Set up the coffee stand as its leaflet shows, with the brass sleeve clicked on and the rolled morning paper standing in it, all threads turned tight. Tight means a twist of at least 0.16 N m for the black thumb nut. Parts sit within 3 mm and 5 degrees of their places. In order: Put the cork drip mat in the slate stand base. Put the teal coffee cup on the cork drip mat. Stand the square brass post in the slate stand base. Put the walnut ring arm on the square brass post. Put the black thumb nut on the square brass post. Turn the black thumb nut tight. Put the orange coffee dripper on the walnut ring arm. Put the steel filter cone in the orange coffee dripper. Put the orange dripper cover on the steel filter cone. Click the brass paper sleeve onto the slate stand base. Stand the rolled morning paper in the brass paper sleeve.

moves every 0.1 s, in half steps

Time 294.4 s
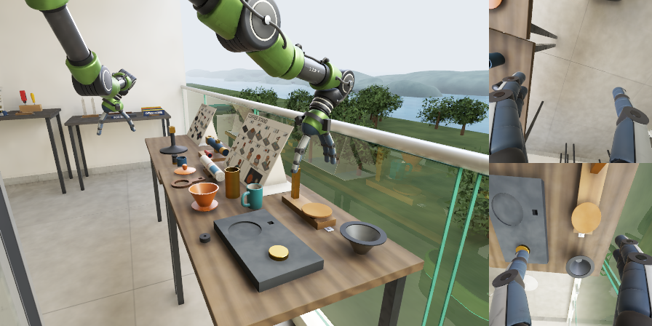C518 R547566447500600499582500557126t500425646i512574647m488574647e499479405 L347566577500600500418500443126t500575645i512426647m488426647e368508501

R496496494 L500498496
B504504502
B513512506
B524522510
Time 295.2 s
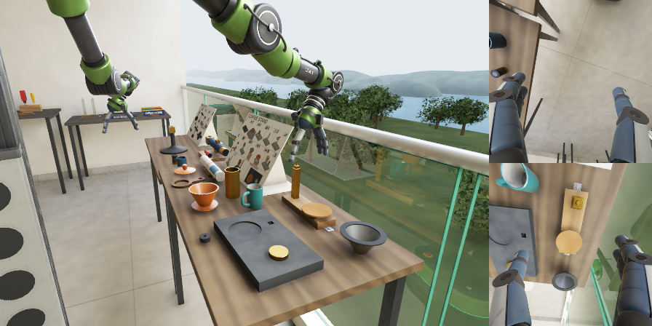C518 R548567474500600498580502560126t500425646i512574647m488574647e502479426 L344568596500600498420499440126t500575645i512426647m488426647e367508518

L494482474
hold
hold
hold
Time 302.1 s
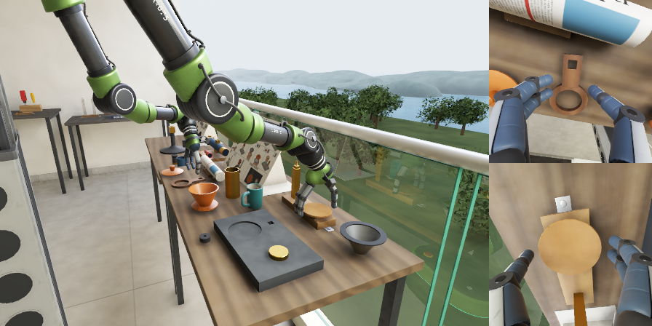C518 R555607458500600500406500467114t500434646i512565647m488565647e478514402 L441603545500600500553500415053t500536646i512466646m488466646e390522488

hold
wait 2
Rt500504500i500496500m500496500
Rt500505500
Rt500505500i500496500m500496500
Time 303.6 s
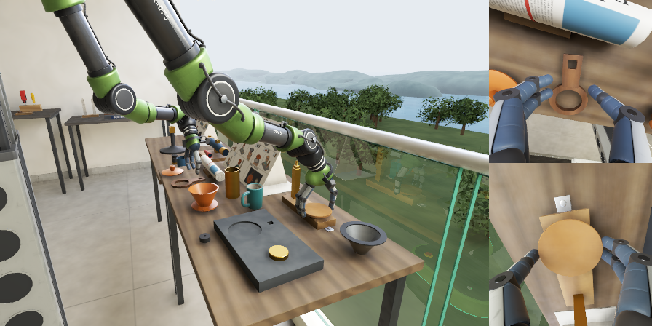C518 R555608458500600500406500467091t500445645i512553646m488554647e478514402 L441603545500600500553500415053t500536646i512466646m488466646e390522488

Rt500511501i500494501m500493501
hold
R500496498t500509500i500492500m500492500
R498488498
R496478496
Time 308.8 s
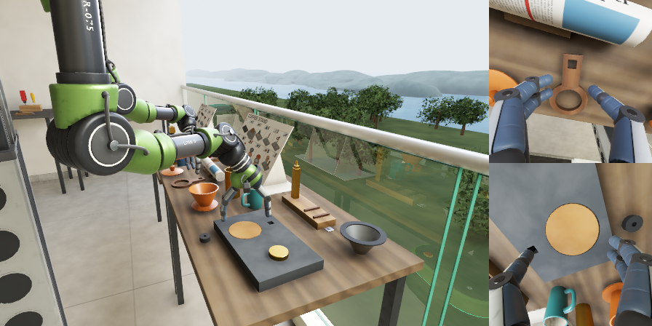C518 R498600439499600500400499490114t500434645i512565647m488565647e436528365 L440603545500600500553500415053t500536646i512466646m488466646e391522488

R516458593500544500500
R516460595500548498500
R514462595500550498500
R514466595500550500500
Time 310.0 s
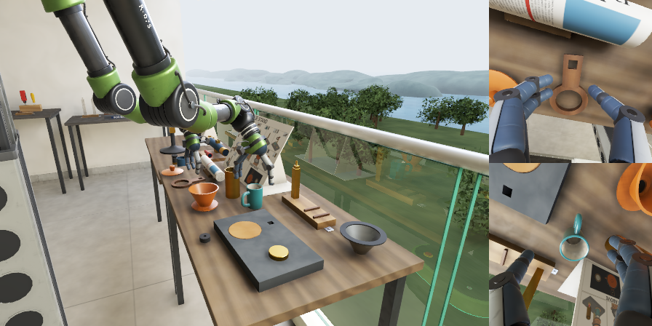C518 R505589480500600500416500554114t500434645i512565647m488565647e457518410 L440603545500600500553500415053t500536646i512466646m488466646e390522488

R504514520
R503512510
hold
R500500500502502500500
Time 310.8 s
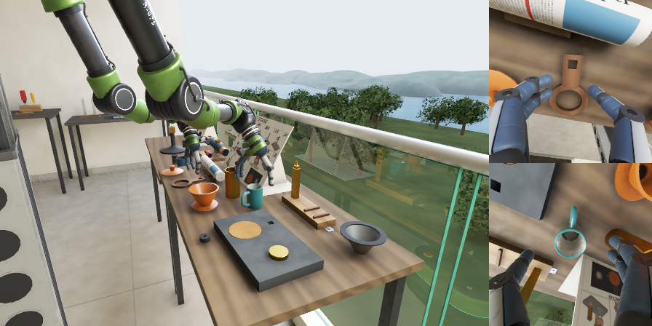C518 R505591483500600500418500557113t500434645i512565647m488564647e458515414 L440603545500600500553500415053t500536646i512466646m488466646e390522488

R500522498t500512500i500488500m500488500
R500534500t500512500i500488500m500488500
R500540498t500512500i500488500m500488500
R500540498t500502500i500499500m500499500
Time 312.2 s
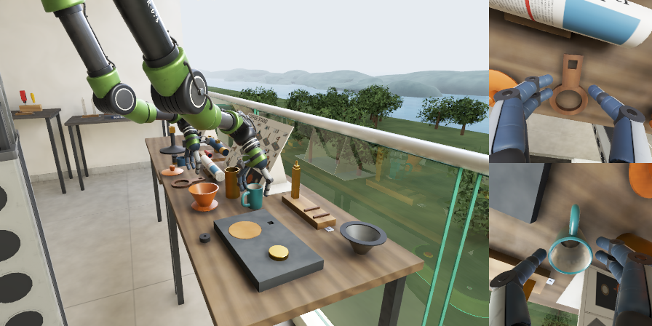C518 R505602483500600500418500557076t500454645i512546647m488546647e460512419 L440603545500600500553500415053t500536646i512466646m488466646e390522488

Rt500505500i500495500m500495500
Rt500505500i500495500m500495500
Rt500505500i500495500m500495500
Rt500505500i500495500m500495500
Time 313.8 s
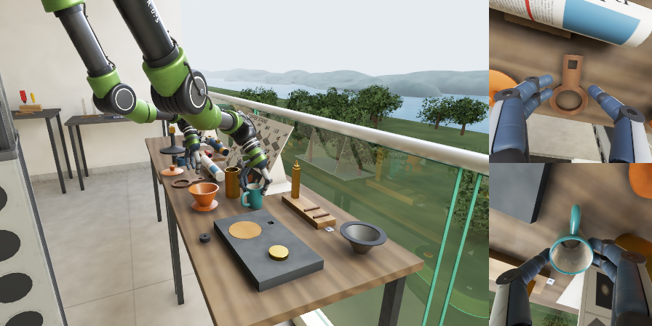C518 R505601483500600500418500557050t500466645i512534646m488533646e460512419 L441603545500600500553500415053t500536646i512466646m488466646e390522488

R497460490500490500500
R496448480500482500500
R490442457500466500500
R488440433500452500500
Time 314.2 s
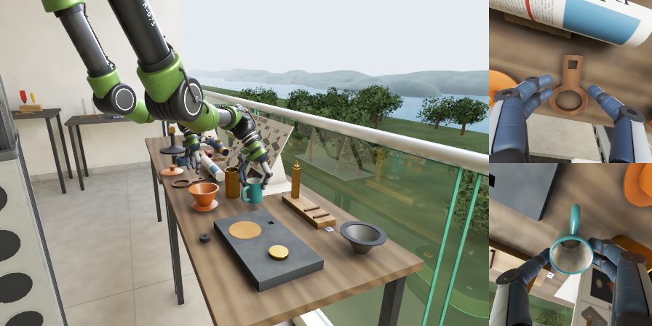C518 R505595481500600500413500550050t500466645i512534646m488533646e457517412 L440603545500600500553500415053t500536646i512466646m488466646e390522488

R483448409500436500500
R482456397500426500500
R481468391500420498500
R481478391500418498500
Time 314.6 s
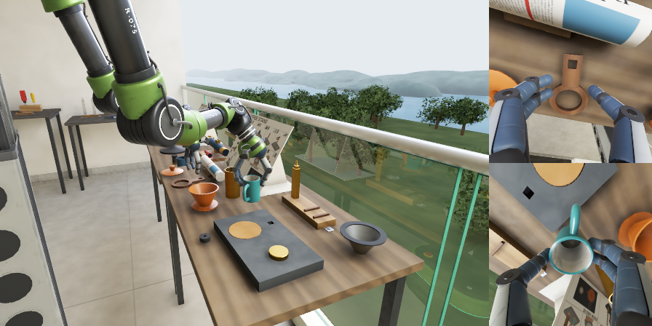C518 R502588467499600500401499515050t500466645i512534646m488533646e449525391 L440603545500600500553500415053t500536646i512466646m488466646e390522488

R481486391500418498500
R481490391500418498500
R481494391500422498500
R481498395500428498500
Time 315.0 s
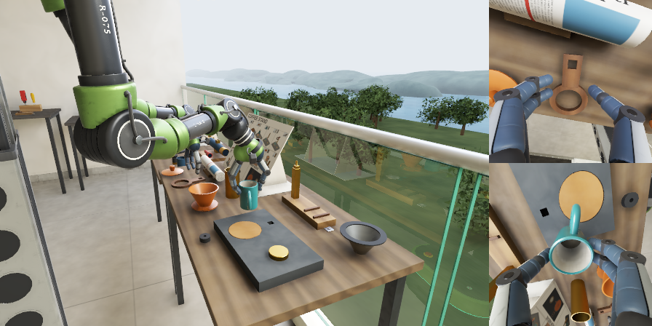C518 R500586450500600500404500471050t500466645i512534646m488533646e440528370 L441603545500600500553500415053t500536646i512466646m488466646e390522488

R482502405500440498500
R485506419502452498500
R489512437502466498500
R492518452500476500500
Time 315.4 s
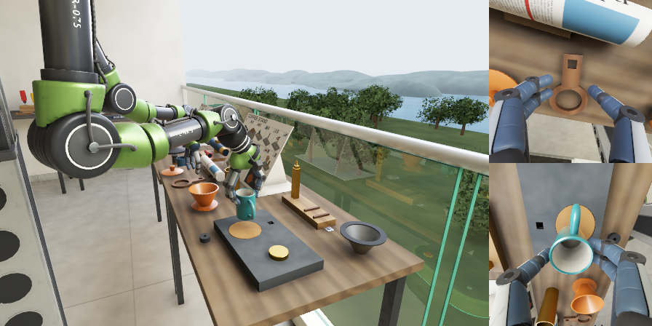C518 R497587437500600500417500445050t500466645i512534646m488533646e430527358 L440603545500600500553500415053t500536646i512466646m488466646e391522488

R494520470500486500500
R495522482500490500500
R497516490500496500500
hold
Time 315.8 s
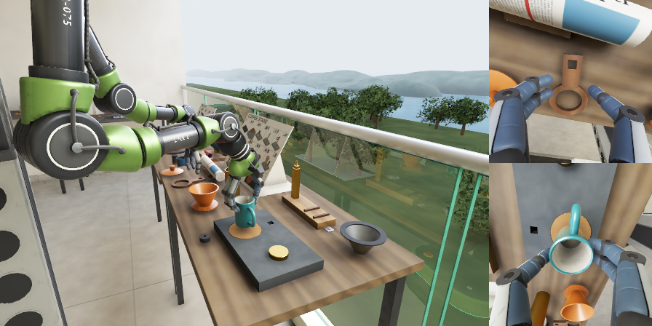C518 R497591433500600500421500439050t500466645i512534646m488533646e428526356 L441603545500600500553500415053t500536646i512466646m488466646e391522488

hold
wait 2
R498500498
R500504500498500500500
R500506500496500500500
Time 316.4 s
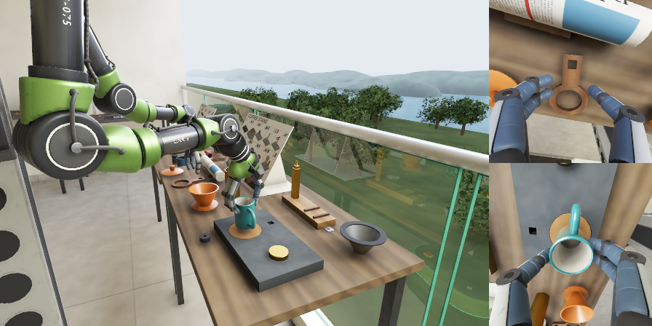C518 R497592433500600500421500439050t500466645i512534646m488533646e428526356 L441603545500600500553500415053t500536646i512466646m488466646e391522488

R500508502494502500500
R500510500494502500500
R500512500
R500514498
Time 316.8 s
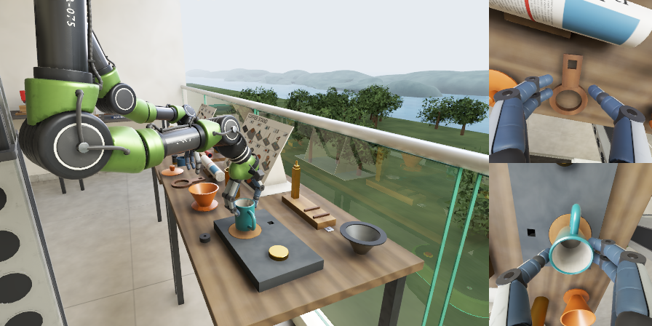C518 R497593433500600497420498440050t500466645i512534646m488533646e429526357 L441603545500600500553500415053t500536646i512466646m488466646e391522488

R500514498
R498512498
hold
R500498498
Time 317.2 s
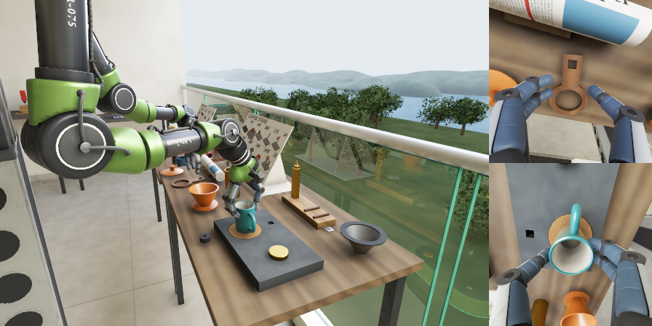C518 R497595433500600497420498440050t500466645i512533646m488533646e430526357 L440603545500600500553500415053t500536646i512466646m488466646e391522488

R500498498
hold
hold
hold
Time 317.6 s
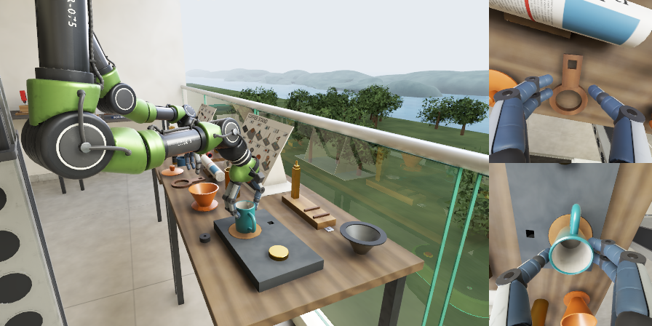C518 R497595433500600496420498440050t500466645i512533646m488533646e430526357 L441603545500600500553500415053t500536646i512466646m488466646e391522488

hold
Rt500515497
R498500498t500507499i500493499m500494499
R498502498t500499500i500501500m500501500
R498500498t500499500i500502500m500502500
R498498498t500498500i500503500m500503500
R498488498t500497500i500504500m500504500
R500476498t500491500i500508500m500509500
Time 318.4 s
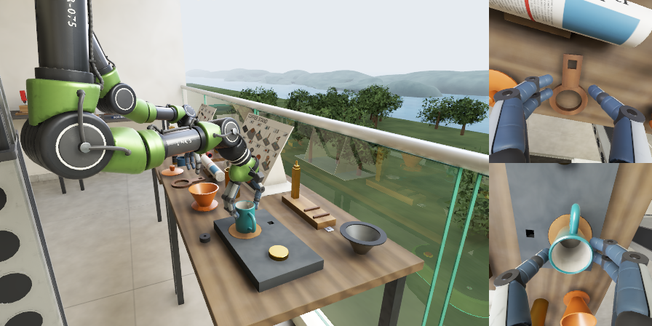C518 R497594433500600496420498440058t500462645i512537646m488537646e430526357 L441603545500600500553500415053t500536646i512466646m488466646e391522488

R500460498t500489500i500510500m500510500
R502450502t500492500
R518442519500502500500
R535438541500504502500
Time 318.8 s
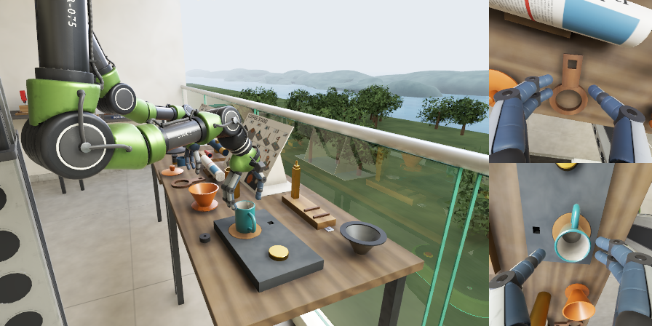C518 R498587435500600497420498440076t500453645i512546646m488546646e430526357 L440603545500600500553500415053t500536646i512466646m488466646e391522488

R556440568502508502500
R571442588502510500500
R582448600502514500500
R587450605502514500500
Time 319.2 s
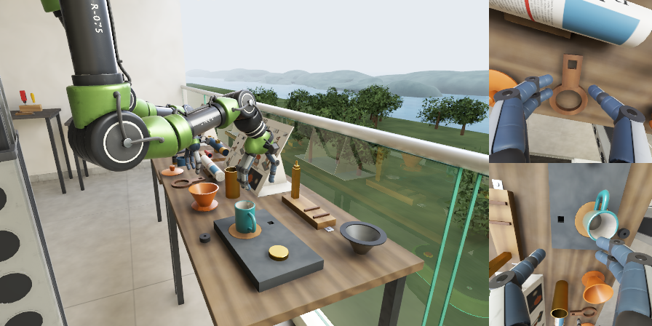C518 R509578448499600497416498445076t500453645i512546646m488546646e439528370 L441603545500600500553500415053t500536646i512466646m488466646e391522488

R589452605502516500500
R589454605502516500500
R589458607504518498500
R589460607504518498500
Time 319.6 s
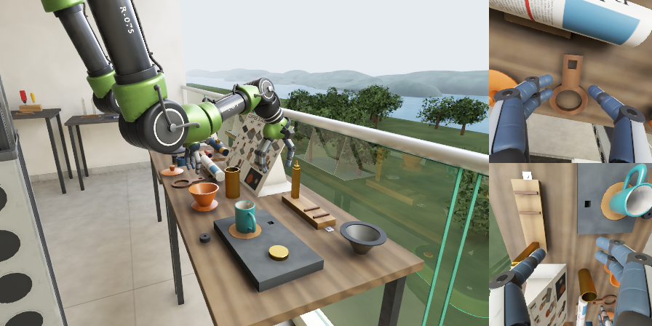C518 R523572465499600498412498453076t500453645i512546646m488546646e453526387 L441603545500600500553500415053t500536646i512466646m488466646e390522488

R587466603504516498500
R580470598502514498500
R569478583502510498500
R558484570502508498500
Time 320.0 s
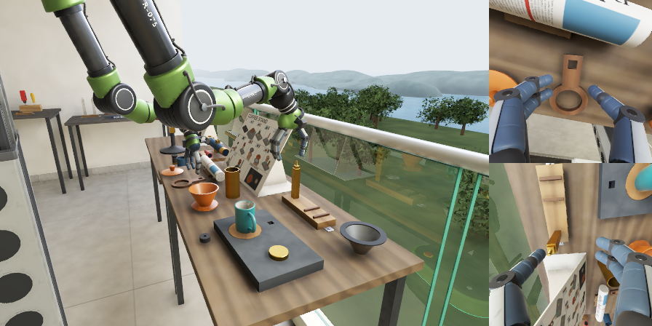C518 R535568481499600499409499459076t500453645i512546646m488546646e466518404 L441603545500600500553500415053t500536646i512466646m488466646e390522488

R544494553
R533500541502504500500
R524508528
R515512517
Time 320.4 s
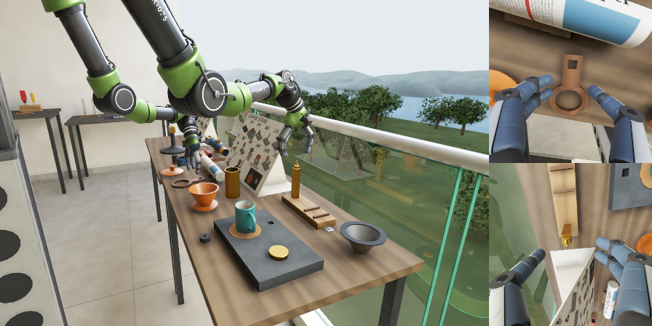C518 R541568487499600500408499461076t500453645i512546646m488546646e472513411 L440603545500600500553500415053t500536646i512466646m488466646e390522488

R509510507
R504506502
hold
R500500498
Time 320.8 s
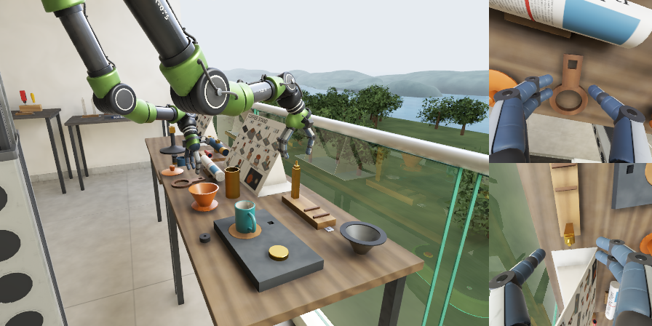C518 R542569488499600500408499462076t500453645i512546646m488546646e473512413 L440603545500600500553500415053t500536646i512466646m488466646e390522488

hold
hold
R500510498t500505500i500495500m500495500
R500524498t500513500i500488500m500488500
R500542498500500498500t500513500i500488500m500488500
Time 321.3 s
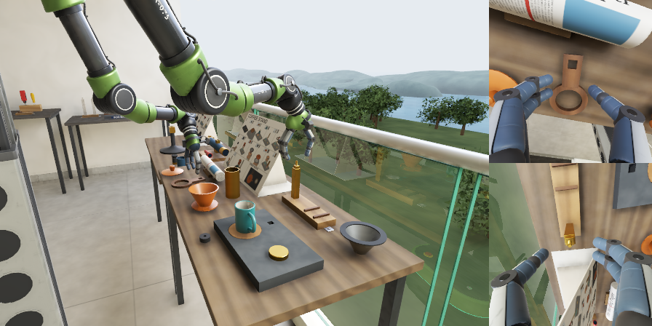C518 R542572488499600500408499462061t500461645i512539646m488539646e473512413 L440603545500600500553500415053t500536646i512466646m488466646e390522488

R500554498t500512500i500488500m500488500
R500560498t500503500i500498500m500498500
R500558498t500508499i500494499m500494499
R500552496t500501500i500499500m500499500
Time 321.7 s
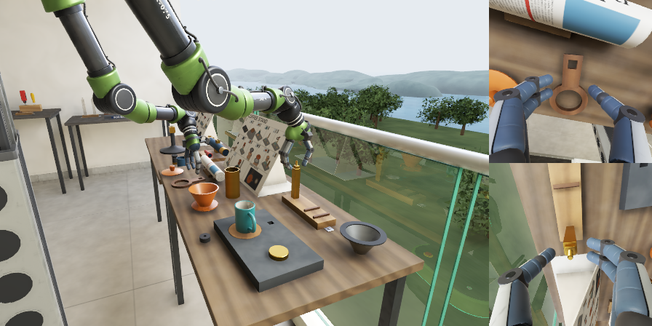C518 R542581489500600500408500462044t500470645i512531646m488531646e473511414 L441603545500600500553500415053t500536646i512466646m488466646e390522488

R498544496t500506499i500494499m500495499
R498534496t500499501i500498501m500498501
R498526496t500504500i500497500m500497500
R500516498t500498501i500500501m500500501
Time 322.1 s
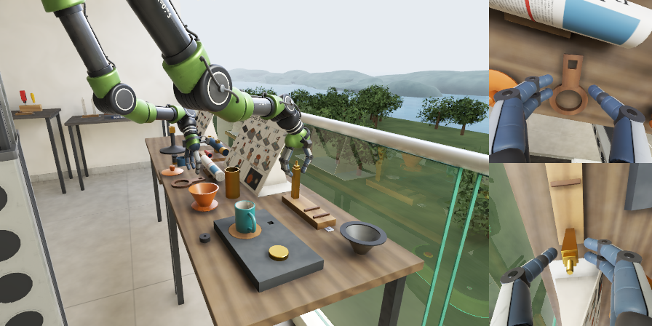C518 R542586488500600500408500461039t500472645i512528646m488528646e474510415 L441603545500600500553500415053t500536646i512466646m488466646e390522488

hold
hold
hold
hold
Rt500504500i500495500m500495500
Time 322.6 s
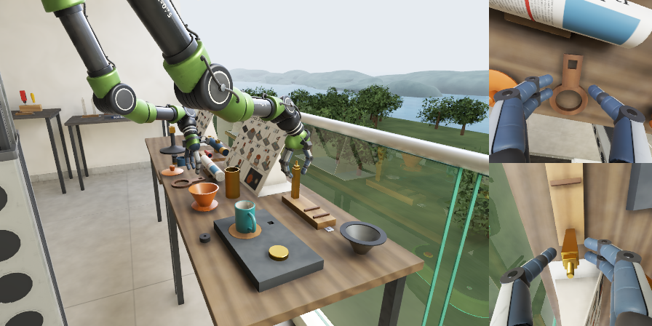C518 R542587489500600500408500461042t500470646i512529647m488529647e474510415 L441603545500600500553500415053t500536646i512466646m488466646e390522488

Rt500505500i500494500
Rt500505500i500494500m500495500
Rt500505500i500494500m500495500
Rt500505500i500494500m500495500
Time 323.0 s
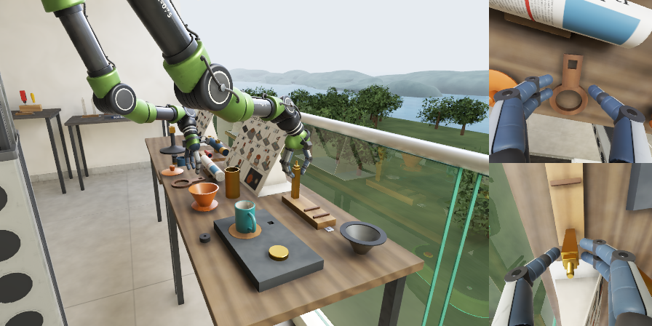C518 R542587489500600500408500461028t500477646i512521647m488522647e474510415 L441603545500600500553500415053t500536646i512466646m488466646e390522488

Rt500505500i500494500m500495500
Rt500505500i500494500m500495500
Rt500505500i500494500m500495500
Rt500503500i500499500m500495500
Rt500501500i500497499m500499500
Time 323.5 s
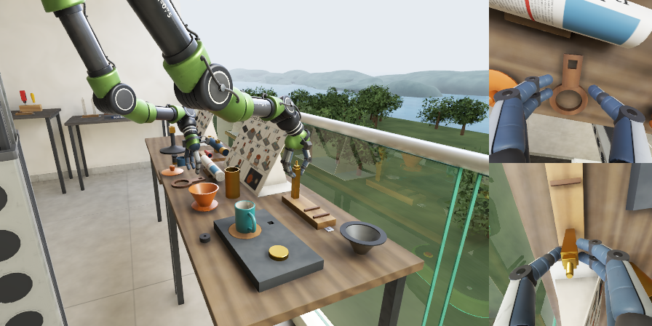C518 R542587488500600500408500461019t500481646i512517648m488517647e474510415 L440603545500600500553500415053t500536646i512466646m488466646e390522488

Rt500509496i500491496m500494497
Rt500517493i500485494m500488495
R500496498t500522489i500481492m500483493
R498486498i500482493
R498474496t500520491
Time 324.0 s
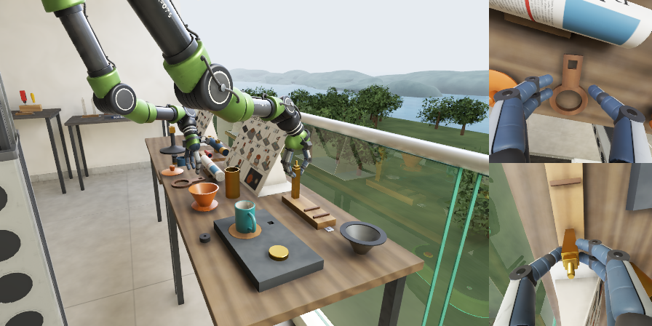C518 R542587488500600500408500462016t500483645i512516647m488516646e474510415 L441603545500600500553500415053t500536646i512466646m488466646e390522488

R498460498
R498450494
R488442477
R476442454500498500500
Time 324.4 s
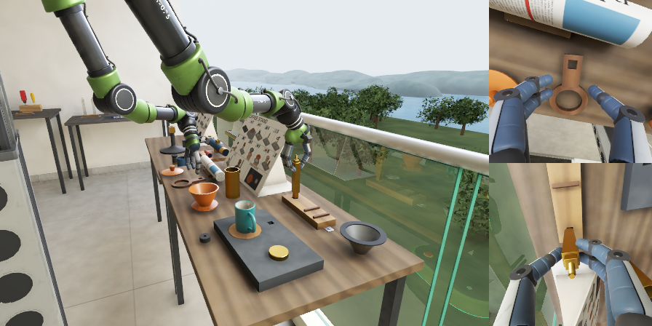C518 R542581488500600500408500462016t500483645i512516647m488517646e473512413 L441603545500600500553500415053t500536646i512466646m488466646e390522488

R458452423
R444464400500496500500
R434476385
R432484377500496500500
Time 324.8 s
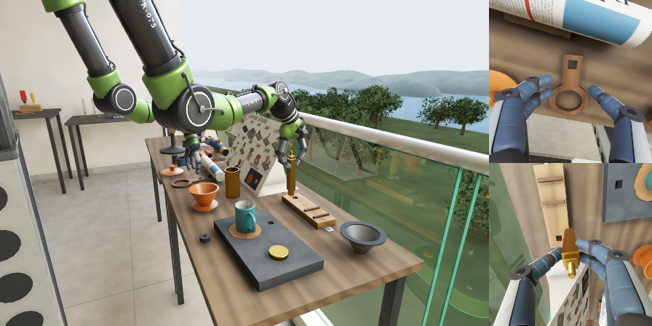C518 R534575475501600500408501460016t500483645i512516647m488517646e463520400 L441603545500600500553500415053t500536646i512466646m488466646e390522488

R430490375
R430494377500496500500
R435498387
R444502398
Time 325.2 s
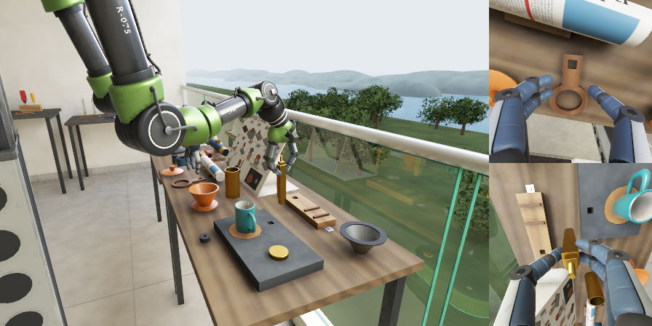C518 R524574456501600501409501458016t500483645i512516647m488517646e451527383 L441603545500600500553500415053t500536646i512466646m488466646e390522488

R453506418498498502500
R462510433
R472514450
R479518466500498500500
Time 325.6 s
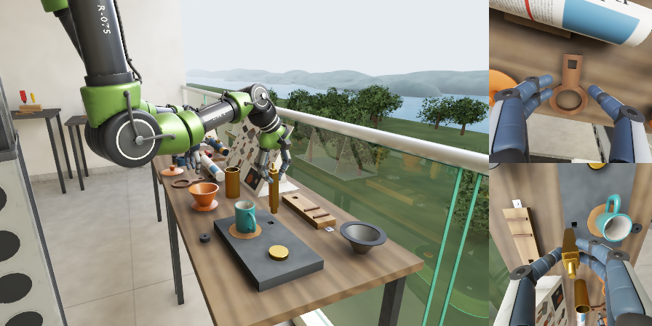C518 R517576445500600500409500458016t500483645i512516647m488517646e443528374 L441603545500600500553500415053t500536646i512466646m488466646e391522488

R486520479
R491520487
hold
R498506494
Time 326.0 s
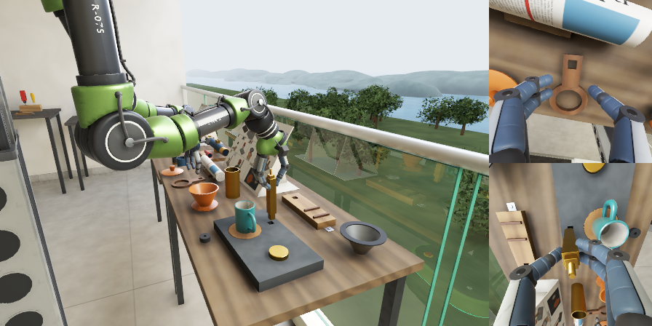C518 R516579442500600500410500457016t500483645i512516647m488517646e441528371 L441603545500600500553500415053t500536646i512466646m488466646e391522488

hold
hold
hold
hold
R500498500496504504500
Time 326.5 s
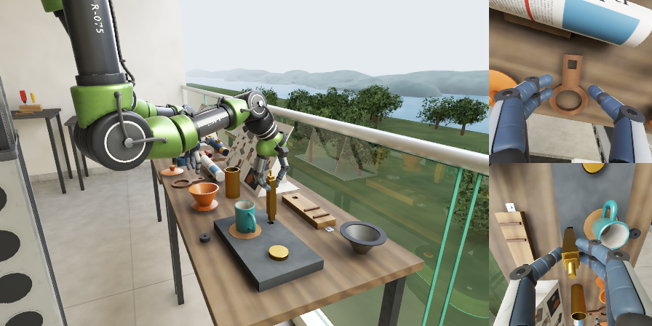C518 R516579442500600500410500457016t500483645i512516647m488517646e440528371 L441603545500600500553500415053t500536646i512466646m488466646e390522488

R502500502495506506500
R502502502
R502504502
R500506500
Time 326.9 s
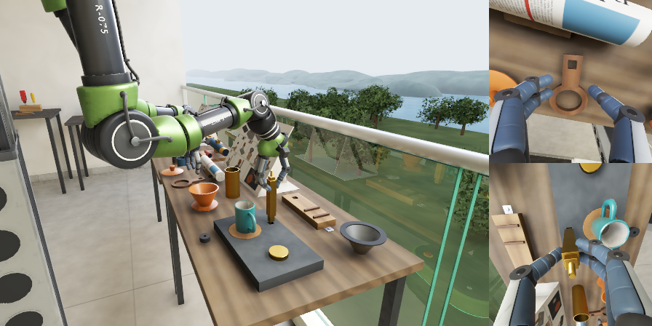C518 R516580442498600498409497459016t500483645i512516647m488517646e442528373 L441603545500600500553500415053t500536646i512466646m488466646e390522488

R500506498
R498506498
R498506498
R498508498
